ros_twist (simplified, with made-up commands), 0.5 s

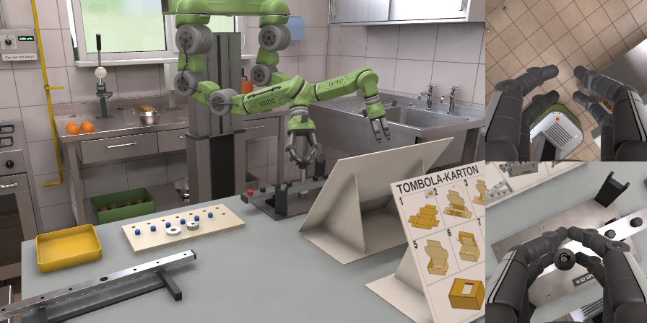R 576 -74 149, 43 -25 -87, -50 -86 0, 0, tips 18 -4 146, 18 9 146, -18 17 146, -18 -22 147. L 518 423 138, 24 24 -94, 71 -70 1, 17, tips 18 16 146, 18 -17 147, -18 -16 147, -18 17 147. Base. Camera 1503 -952 554, -79 54 -31, 57 82 -1

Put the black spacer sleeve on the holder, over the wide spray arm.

right_twist: {linear: {x: -0.001, y: 0.000, z: -0.096}, angular: {x: 0.00, y: 0.00, z: 0.00}}
right_gripper: {position: 0.000}
right_thumb: {thumb_x: 0.000, thumb_y: 0.000, thumb_z: 0.000}
right_index: {index_x: 0.000, index_y: 0.000, index_z: 0.000}
right_middle: {middle_x: 0.000, middle_y: 0.000, middle_z: 0.000}
right_ring: {ring_x: 0.000, ring_y: 0.000, ring_z: 0.000}
left_twist: {linear: {x: -0.001, y: 0.000, z: 0.000}, angular: {x: 0.00, y: 0.00, z: 0.00}}
left_gripper: {position: 0.017}
left_thumb: {thumb_x: 0.000, thumb_y: 0.000, thumb_z: 0.000}
left_index: {index_x: 0.000, index_y: 0.000, index_z: 0.000}
left_middle: {middle_x: 0.000, middle_y: 0.000, middle_z: 0.000}
left_ring: {ring_x: 0.000, ring_y: 0.000, ring_z: 0.000}
cmd_vel: {linear: {x: 0.000, y: 0.000}, angular: {z: 0.000}}
